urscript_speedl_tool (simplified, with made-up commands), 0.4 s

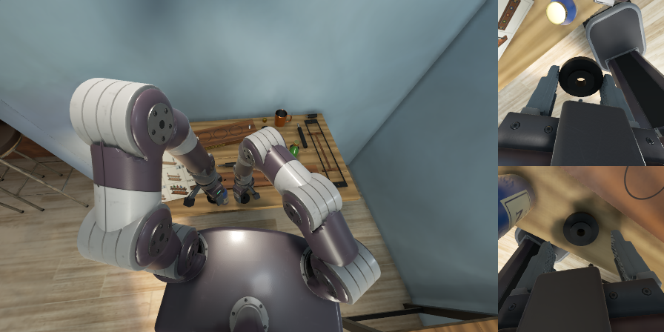R -23 827 370, 0 100 0, 66 0 75, 78. L -133 641 278, 0 100 0, 75 0 -66, 57. Base. Camera 886, 0 84 54, 100 0 0

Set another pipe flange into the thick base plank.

right: speedl(in_tool([0.000, 0.000, 0.088, 0.00, 0.00, 0.00]), a=5)
right: rq_move(43)
left: speedl(in_tool([0.000, 0.000, 0.000, 0.00, 0.00, 0.00]), a=5)
left: rq_move(134)
set_base([0.000, 0.000, 0.000])
